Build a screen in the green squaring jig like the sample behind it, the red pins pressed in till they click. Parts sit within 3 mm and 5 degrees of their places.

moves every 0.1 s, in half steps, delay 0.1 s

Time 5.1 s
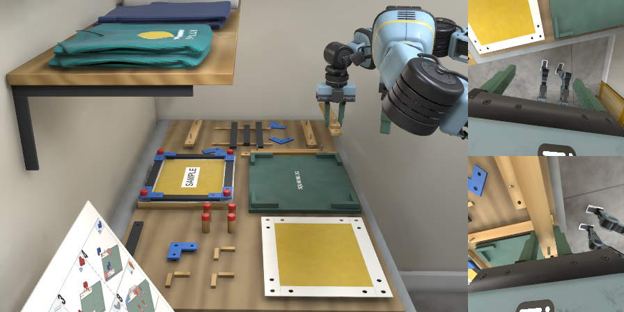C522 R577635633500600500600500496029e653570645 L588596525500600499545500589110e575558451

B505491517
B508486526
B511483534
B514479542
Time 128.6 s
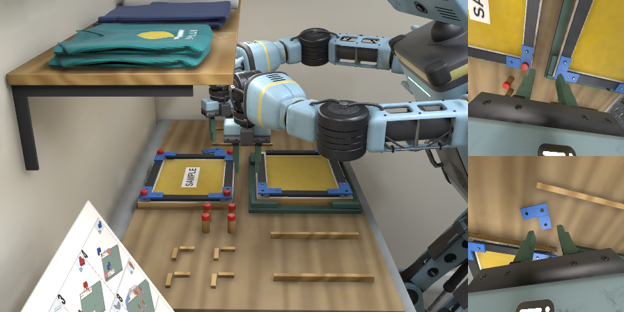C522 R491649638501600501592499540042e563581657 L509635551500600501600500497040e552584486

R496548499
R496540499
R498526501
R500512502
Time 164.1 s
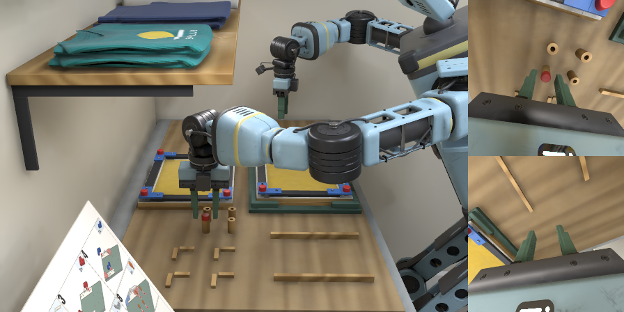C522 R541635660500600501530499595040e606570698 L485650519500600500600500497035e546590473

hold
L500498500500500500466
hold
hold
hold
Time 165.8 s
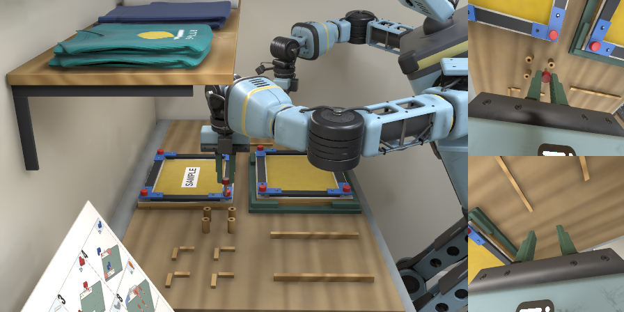C522 R541635660500600501530499595040e606571698 L499633534499600500600501497016e546583472

L592502600e481504542
L592502600e477504556
L592502600e475504569
L592500600e478502574
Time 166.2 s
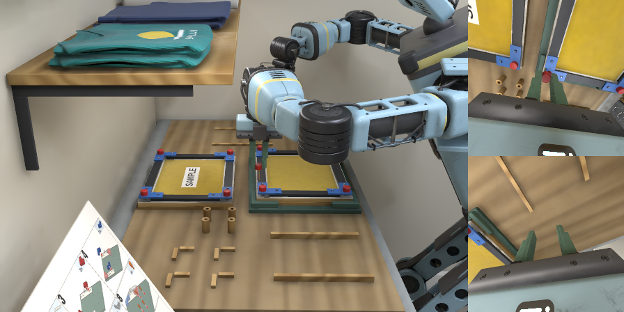C522 R541635660501600501530499595040e606571698 L519633555500600500600500497016e542584482

L594500600e480502582
L594500600e482502594
L592502600e488504604
L592502600e496502612
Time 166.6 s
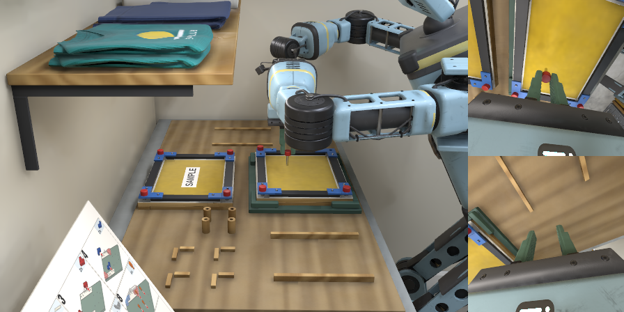C522 R541635660500600501530499595040e606571698 L540633577500600500600500496016e537584500

L592500600e504500616
L594504600e512502618
L590502596
L576506582
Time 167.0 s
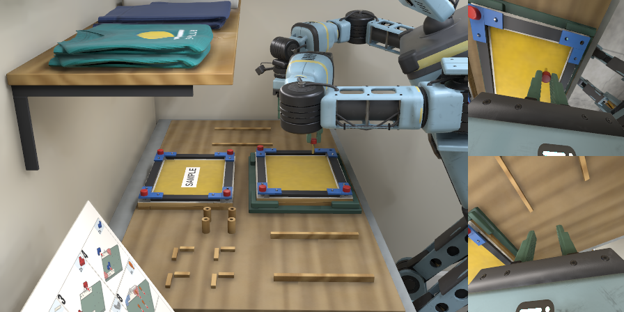C522 R541635660501600501530499595040e606570698 L563634602500600500600500497016e539584532

L559514565
L535518537
L514518516
L504510504500500500500
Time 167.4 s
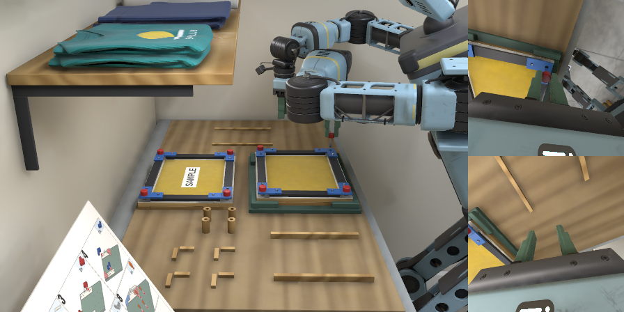C522 R541635660500600501530499595040e606570698 L573636613500600500600500497016e543586542

L500504500
hold
hold
hold
L498498496
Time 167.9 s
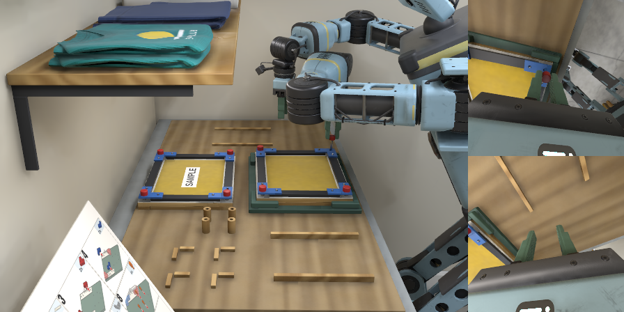C522 R541635660500600501530499595040e606570698 L574638613500600500600500497016e543587543

L496498494500500498500
L498502496
L500508500
L500512500
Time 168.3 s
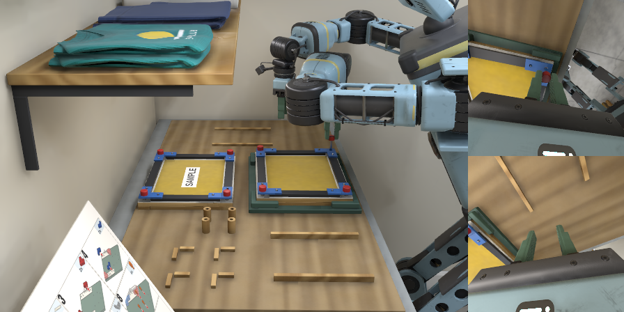C522 R541635660500600501530499595040e606570698 L574638613501600500600499497016e543587542

L500512500
L500508500
L500504500
hold
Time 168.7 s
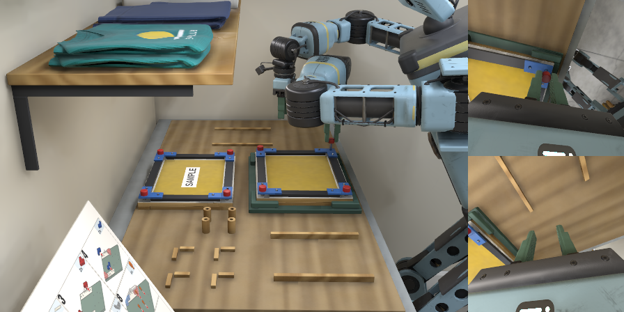C522 R541635660500600501530499595040e606570698 L573640613501600500600499497016e543588542

hold
L500502500
L500512500
L500524500
L500532500
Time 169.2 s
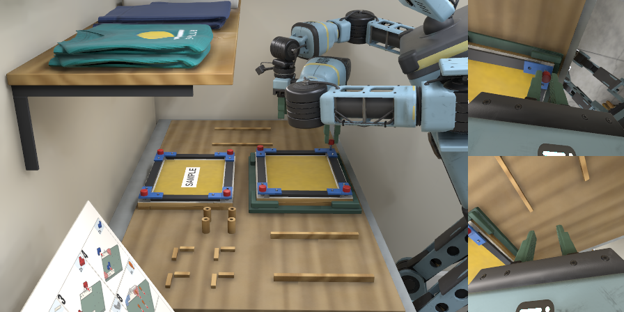C522 R541635660500600501530499595040e606570698 L574642613501600500600499497016e543590542

L498534500
L498538500
L498536500
L498526500
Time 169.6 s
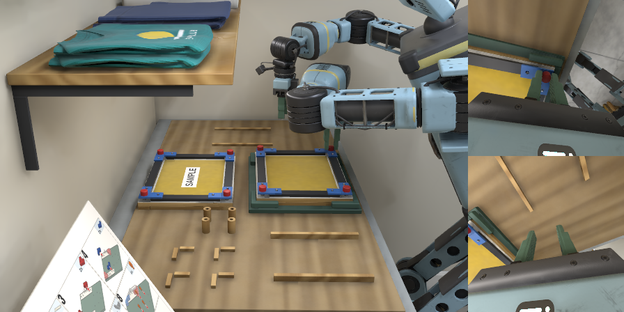C522 R541635660500600501530499595040e606570698 L574646613501600500600499497017e543592542

L498524500
L498514500e498498498
L498502500
L498500500
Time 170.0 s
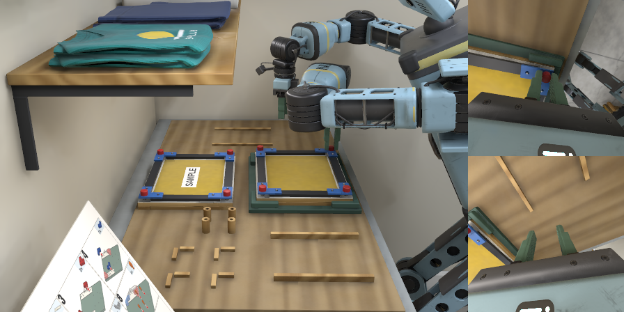C522 R541636660500600501530499595040e606571698 L574646613501600500600499496016e543591542

hold
hold
hold
L498500500500500500522
hold
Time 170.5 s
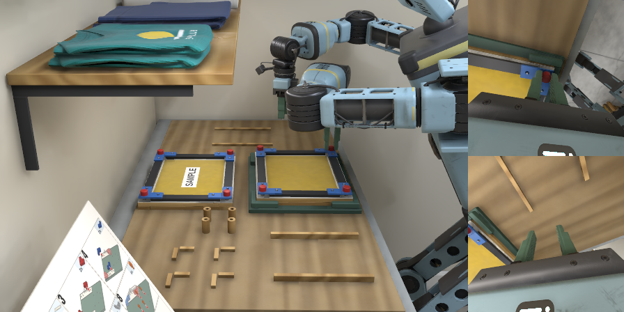C522 R541635660500600501530499595040e606571698 L574646613501600500600499497016e543591542

hold
hold
L502496500
L502478500
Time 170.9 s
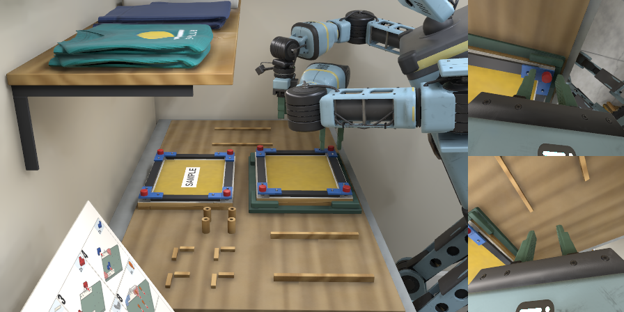C522 R541635660500600501530499595040e606571698 L573646613501600500600499497038e543591542

L500456496
L487432476
L475420453
L460436425
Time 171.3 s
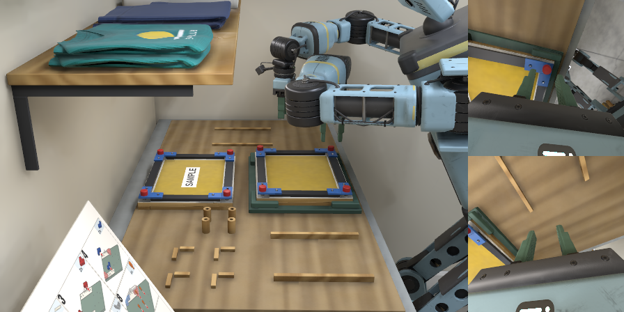C522 R541635661500600501530499595040e606571699 L572634609501600500600499496038e540584537

L454464409
L460482423e484490418
L473490449e491490440
L488494476
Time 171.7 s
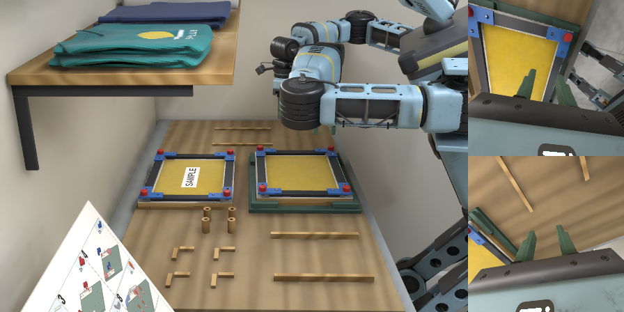C522 R541635660500600501530499595040e606571698 L563627593501600500600499496038e537581519

hold
hold
hold
hold
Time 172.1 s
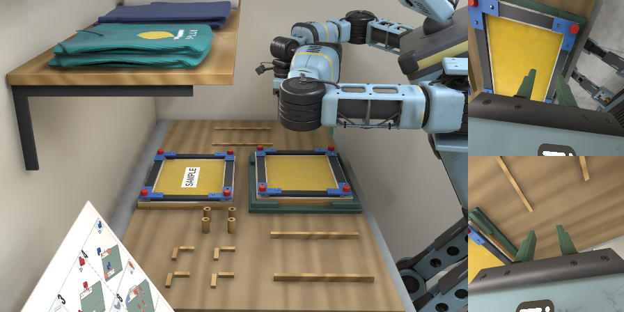C522 R541635660500600501530499595040e606571699 L562626591501600500600499496038e537581519

hold
hold
hold
hold
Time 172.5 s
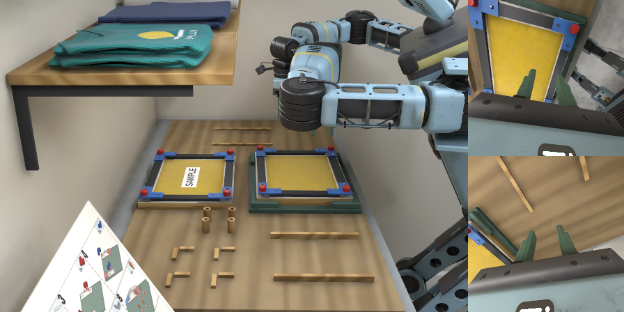C522 R541635660500600501530499595040e606571698 L562626591501600500600499496038e537581519

hold
hold
hold
hold
